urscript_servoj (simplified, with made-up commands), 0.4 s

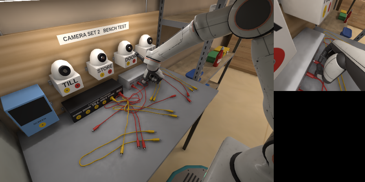R joints 9 33 98 -57 39 113, 729 -181 811, 35 16 -92, 5 -99 -15, 0, tips 24 52 154, 27 78 156, 9 64 89, -14 61 79, -32 59 72. Torso joints 438. Base. Camera 240 401 1344, 55 -55 -63, -71 -71 0
servoj([0.1643, 0.5690, 1.7165, -1.0002, 0.6795, 1.9663])
rq_move(255)
set_thumb([0.024, 0.052, 0.154])
set_index([0.027, 0.078, 0.156])
set_middle([0.009, 0.064, 0.089])
set_ring([-0.014, 0.061, 0.079])
set_little([-0.032, 0.059, 0.072])
set_torso([0.438])
set_base([0.000, 0.000, 0.0000])

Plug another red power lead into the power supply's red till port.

servoj([0.1635, 0.5654, 1.7142, -1.0056, 0.6831, 1.9773])
set_thumb([0.031, 0.077, 0.140])
set_index([0.031, 0.055, 0.141])
set_ring([-0.015, 0.061, 0.079])
set_little([-0.032, 0.060, 0.072])
